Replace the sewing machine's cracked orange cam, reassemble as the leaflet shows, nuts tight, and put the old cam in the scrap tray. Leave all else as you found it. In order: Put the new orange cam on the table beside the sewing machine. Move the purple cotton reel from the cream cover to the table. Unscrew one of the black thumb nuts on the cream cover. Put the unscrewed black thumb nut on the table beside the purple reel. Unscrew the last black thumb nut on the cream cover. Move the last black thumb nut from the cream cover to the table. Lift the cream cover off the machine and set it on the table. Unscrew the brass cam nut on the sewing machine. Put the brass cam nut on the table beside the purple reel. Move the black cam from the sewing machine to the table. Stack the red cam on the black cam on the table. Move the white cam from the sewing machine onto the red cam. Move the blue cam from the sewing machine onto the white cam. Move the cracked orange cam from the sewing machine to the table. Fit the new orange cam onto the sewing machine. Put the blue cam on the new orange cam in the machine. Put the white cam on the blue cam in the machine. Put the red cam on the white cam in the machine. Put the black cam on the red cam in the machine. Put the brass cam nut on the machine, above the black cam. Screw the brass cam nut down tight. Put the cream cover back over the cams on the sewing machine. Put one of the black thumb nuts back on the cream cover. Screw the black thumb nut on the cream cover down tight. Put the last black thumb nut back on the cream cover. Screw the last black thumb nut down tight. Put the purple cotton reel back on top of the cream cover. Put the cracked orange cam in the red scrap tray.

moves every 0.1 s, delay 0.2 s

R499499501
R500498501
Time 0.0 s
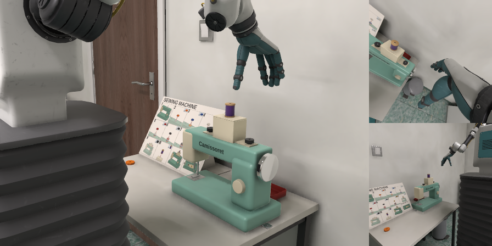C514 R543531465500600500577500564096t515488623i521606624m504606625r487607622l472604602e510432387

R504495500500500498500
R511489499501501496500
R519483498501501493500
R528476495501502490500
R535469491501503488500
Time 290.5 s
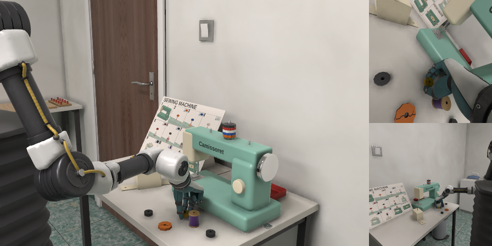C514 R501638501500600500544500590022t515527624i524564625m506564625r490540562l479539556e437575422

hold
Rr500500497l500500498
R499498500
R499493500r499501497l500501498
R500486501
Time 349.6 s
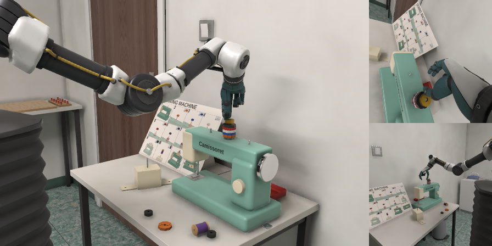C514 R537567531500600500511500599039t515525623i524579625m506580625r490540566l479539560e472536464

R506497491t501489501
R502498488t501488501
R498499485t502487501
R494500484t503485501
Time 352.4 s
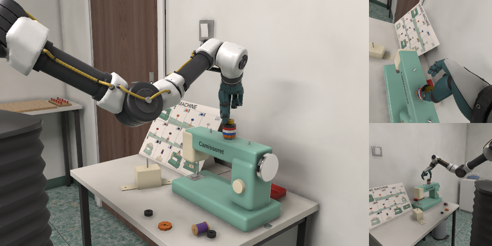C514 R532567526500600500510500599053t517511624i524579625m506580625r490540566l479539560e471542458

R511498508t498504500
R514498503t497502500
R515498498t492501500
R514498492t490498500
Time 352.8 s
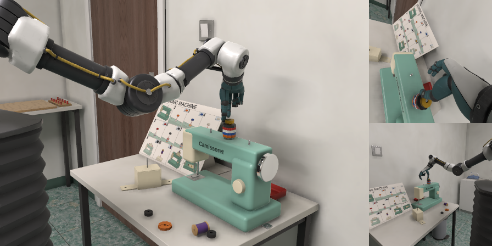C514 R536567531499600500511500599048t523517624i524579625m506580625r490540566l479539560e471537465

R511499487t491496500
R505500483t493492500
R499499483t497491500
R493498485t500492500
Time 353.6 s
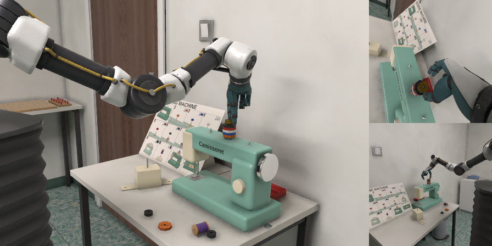C514 R537567523500600500510500599055t511510624i524579625m506580625r490540566l479539560e473540457

R488499510t504504500
R493499513t503506500
R498498515t502508500
R504497514t499510500
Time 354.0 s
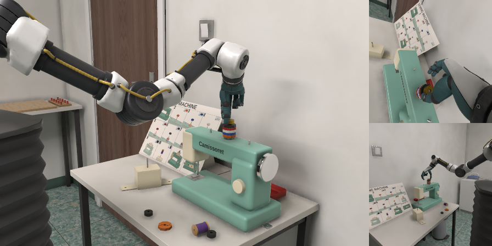C514 R533567527500600500511500599057t518507624i524579625m506580625r490540566l479539560e471542458

R509497512t497511500
R513498505t495509500
R515498499t491506500
R513498493t492500500
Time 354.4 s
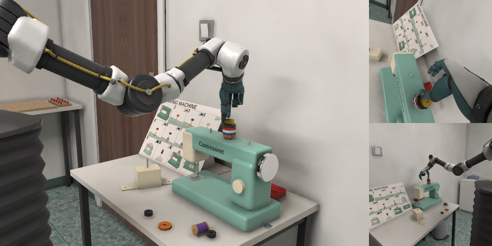C514 R536567531500600500511500599045t520519624i524579625m506580625r490540566l479539560e471537465

R510498488t494496500
R504498485t496494500
R499498485t499493501
R497498491t501493501
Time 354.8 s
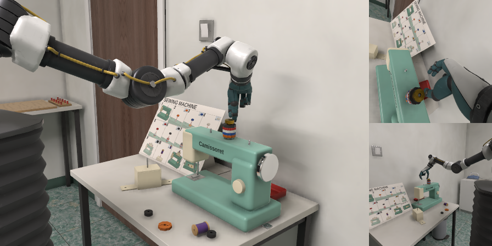C514 R541567528500600500510500599044t511520624i524579625m506580625r490540566l479539560e474534463

Rt503494501
R498498500t504496500
Rt505497500
Rt506498500
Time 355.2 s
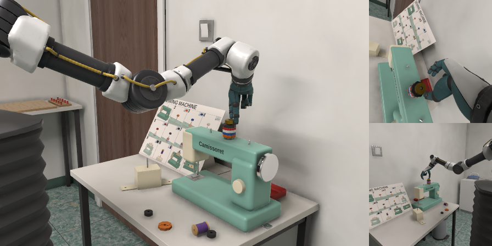C514 R541567525500600500510500599051t510514625i524579625m506580625r490540566l479539560e474535461

R496497497t506499500
R491497493t507500500
R488498490
R489498489t506502500
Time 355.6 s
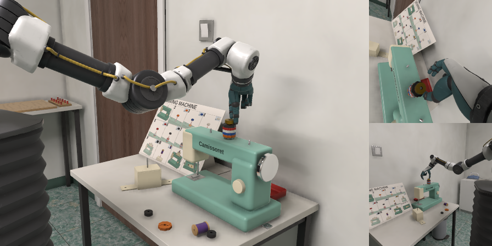C514 R540567524500600500510500599053t513511624i524579625m506580625r490540566l479539560e474537459

R492498489t504503500
R494499488t501503500
R495499490t498502500
Rt497501500
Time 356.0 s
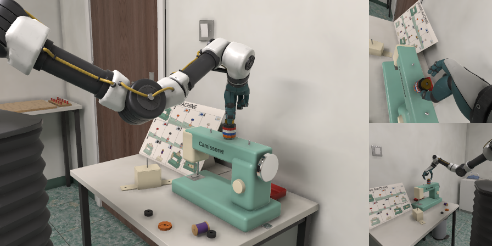C514 R536567520500600500510500599051t519513624i524579625m506580625r490540566l479539560e474541452

hold
R498498500t498500500
hold
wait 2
Rt500505500i500495500m500495500
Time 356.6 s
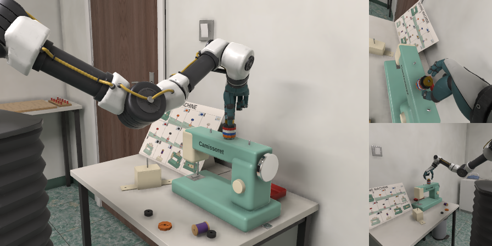C514 R536567518500600500510500599050t515514624i524579625m506580625r490540566l479539560e474542450

hold
R498498500t500505500m500495500
Rt500504500i500496500m500495500
Rt500504500i500496500m500495500
Rt500504500i500496500m500495500
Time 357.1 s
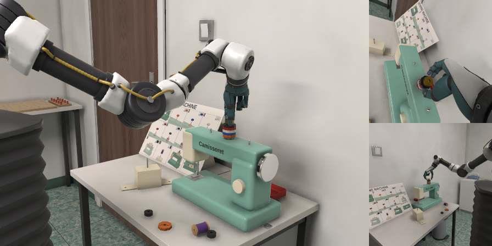C514 R536567519500600500510500599039t515519624i524574625m506574625r490540566l479539560e474542451

Rt500504500i500496500m500495500
Rt500504500i500496500m500495500
Rt500504500i500496500m500495500
Rt500504500i500496500m500499500
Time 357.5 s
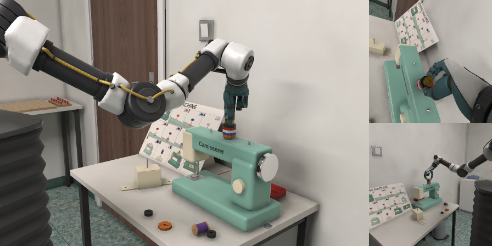C514 R536567519500600500510500599028t515525624i524568625m506567625r490540566l479539560e474542451

Rt500504500i500496500
Rt500501500i500501500m500498499
Rt501514496i499494498m500491497r500500498l500500498
Rt502526491i498488496m499486494r500500497
Rt502526490i498486496m499486494l500500497
Rt502526490i498486496m499485494r500500497
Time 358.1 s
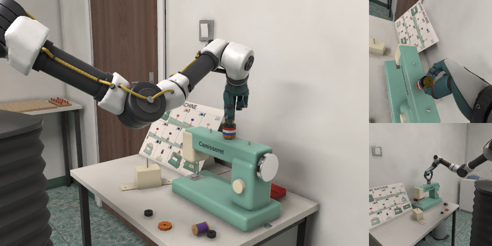C514 R536567519500600500510500599022t516529624i524566625m506565625r490540565l479540558e474542451

Rr500500497l501500498
Rr500500497l501501498
Rr500500497l501501498
hold
R498498499500502500500r500500497l500500498
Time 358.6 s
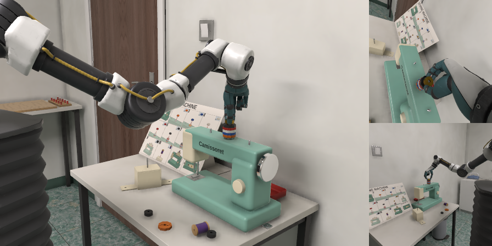C514 R536567519500600500510500599021t516529624i523566625m505564625r490540560l479540555e474542450

R498498499500506500500
R498498499500511500500
R498498500500516500500r500501498l500501498
R498498500500521499500
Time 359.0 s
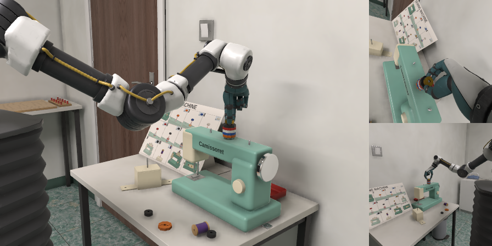C514 R536567518500600500519500598021t515529624i524566625m505564625r490540558l479540553e473544449

R498497500500523499500
R498498500500522500500r499501499l500501499
R498498500500519500500
R498497500500514500500
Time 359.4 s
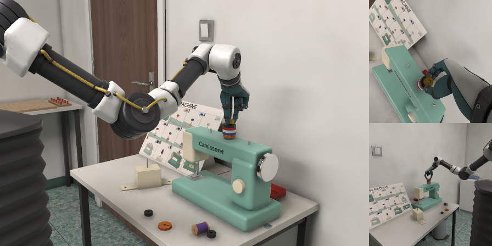C514 R536567519500600500547500588021t514529624i524565625m505564625r490541556l478542551e470549448

R499498500500509500500t504526490r500502500
Rt504528489i498485495
Rt505532487i498484494m501484493
Rt506535484i497482493m500482492
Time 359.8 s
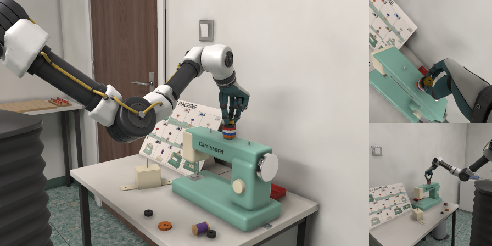C514 R536567519500600501560500580021t514529624i524565625m505564625r490543556l478542551e468551450

Rt506536484m500482492
R498497499
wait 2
R498498499499503500500
R498498499499507500500
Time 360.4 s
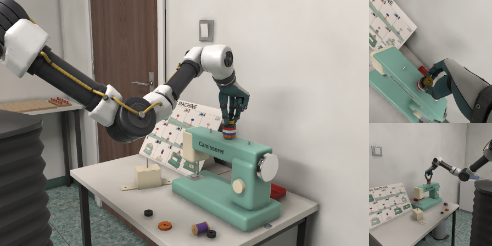C514 R536567519500600500559500580020t514529624i523565625m506564625r490543556l478542551e468551449

R498498499500513500500
R498498499500519500500
R498498499500522500500
R499498499500521500500
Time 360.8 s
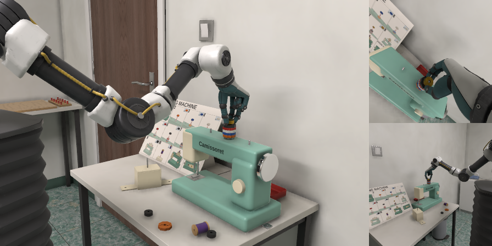C514 R536567519500600500570500572020t513529624i523565625m506564625r490543556l478542551e465552452

R499497499500516500500
R498497499499510499500t508536484
R499498499499505499500
hold
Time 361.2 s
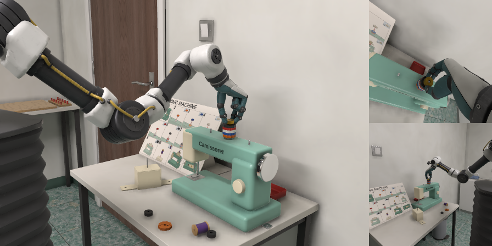C514 R536567519500600500586500551020t513529624i524564625m506565625r490543556l478542551e462554456

hold
R499498499500503500500
R498497499500507500500
R498497499500513500500
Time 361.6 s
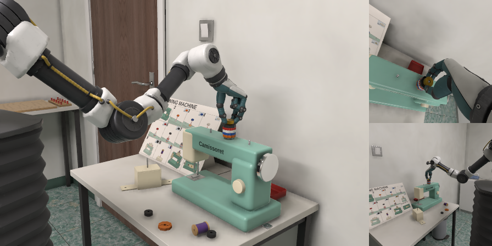C514 R536567519500600500587500549020t514529624i524565625m506564625r490543556l478542551e462554457

R499498499500519500500
R498498499500521500500
R498497499500521500500t509536483i497481493
R499498499500516500500
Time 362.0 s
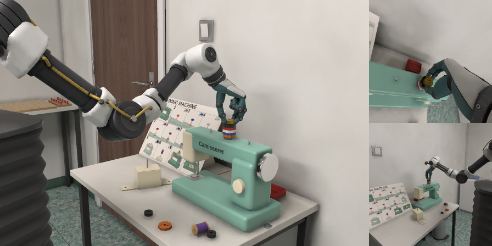C514 R536567519500600500595500530020t513529624i524564625m506564625r490543556l478542551e459554463

R498498499499511500500
R498497499
R499498499500502500500
hold
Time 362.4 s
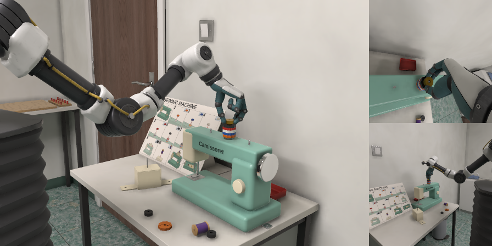C514 R536567519500600500599500510020t513529624i524565625m506565625r490543556l478542551e458553467

hold
Rt508528489i497486495m499486494
Rt503510498i499495499m500495499
Rt500499500i500501500m500501500
Rt500497500i500503500m501503500
R498498499t500496500i500505500m500505500
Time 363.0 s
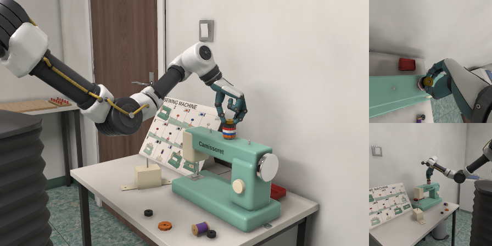C514 R536567519500600500599500510022t513528624i524565625m506565626r490543556l478542551e458553467

Rt502488500i500513500m500512500r500498503l501498502
Ri500512500m500509500r500499503l500499503
Rt502494500i500505500r500498506l501498506
Rr500499503l500499503
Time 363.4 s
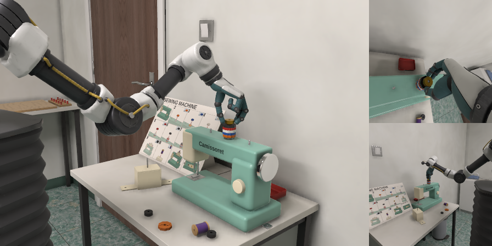C514 R536567518500600500600500510039t513520624i524574625m506574626r490542558l479541552e458553467

hold
Rr500500502l500500502
Rr500501503
hold
Rr500500502l500500502
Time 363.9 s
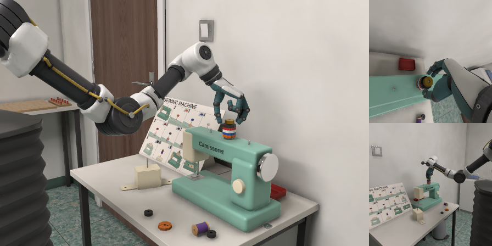C514 R536567519500600500600500510044t515517624i524576625m506577626r490541562l478540557e458553467

R498497500
R499491500
R499485499r500499501l501499501
R499481499
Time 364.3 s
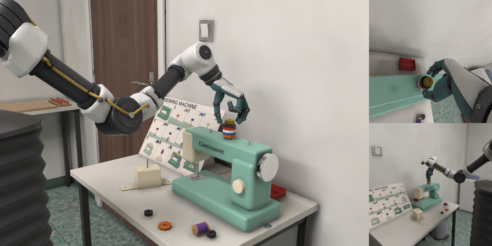C514 R536566519500600500600500510044t515517624i524576625m506577626r490541565l478540559e458552467

R498482500
R498487500
hold
hold
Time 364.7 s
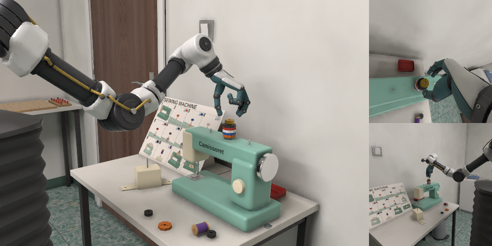C514 R536560519500600500600500510044t515517624i524576625m506577626r490540566l479539560e459550468

hold
R493496499500499500500t500488500i500512500m500512499
R485495500500497500500t500486500i500514500m500514499
R472496502500492500500m500512500
R460498504500487500500
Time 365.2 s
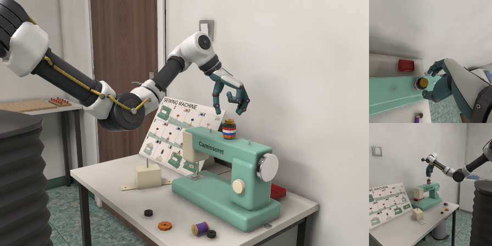C514 R532559519500600500599500513067t515506624i524588625m506588625r490540566l479539560e458551468

R454501506500484500500
R454504508500482500500
R458508509500481500500
R462510510500480501500
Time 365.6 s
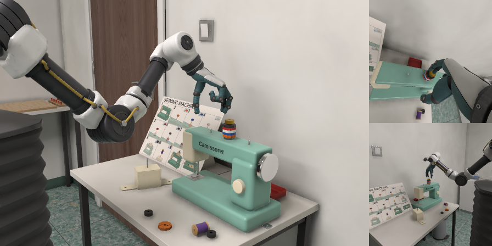C514 R516560521501600500595499532072t515503624i524590625m506591625r490540566l479539560e450560466

R466512511500480501500
R468513511500481500500
R470514512500481500500
R472514512500481500500
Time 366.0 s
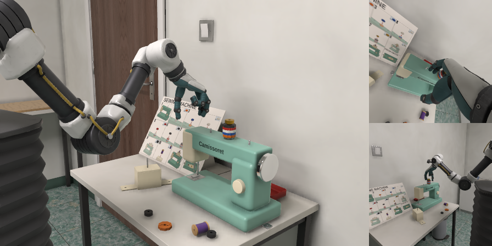C514 R502565525501600500582500558072t515503624i524590625m506591625r490540566l479539560e441566464

R474515512500481500500
R475516513500481501500
R477517513500481501500
R478518514500481500500
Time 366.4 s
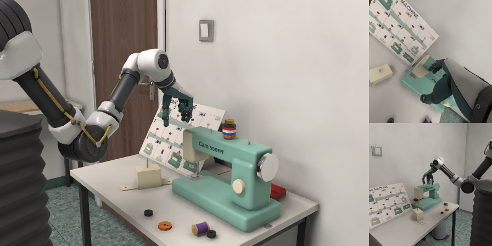C514 R491572530500600500563500578072t515503624i524590625m506591625r490540566l479539560e434570463

R479519514500481500500
R480519515501480500500
R481520515501481500500
R482521515500481500500
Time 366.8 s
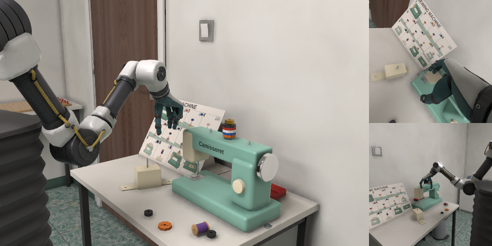C514 R483581537500600500538500592072t515503624i524590625m506591625r490540566l479539560e430571462

R483523516500481500500
R483523518501481500500
R483525519501481500500
R484526519500481500500
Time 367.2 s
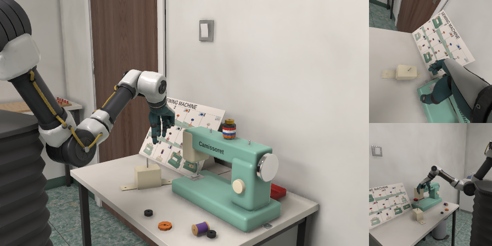C514 R475592545500600500508500600072t515503624i524590625m506591625r490540566l479539560e427571464

R485529520500481500500
R485531521501481500500
R486533521501483500500
R488532520500485500500
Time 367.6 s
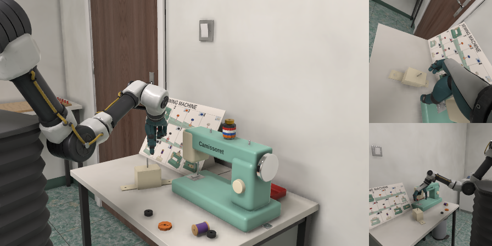C514 R470604552500600500484500599072t515503624i524590625m506591625r490540566l479539560e427569469

R491525514500489500500
R495516508501494500500
R497507503
R499501500
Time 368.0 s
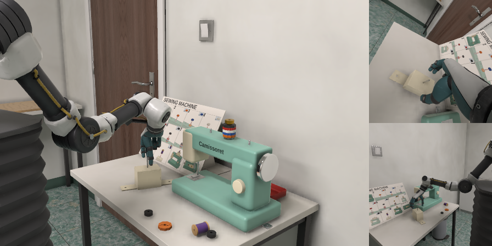C514 R466615558500600500468500595072t515503624i524590625m506591625r490540566l479539560e428565474

R499498499500500499500
hold
hold
hold
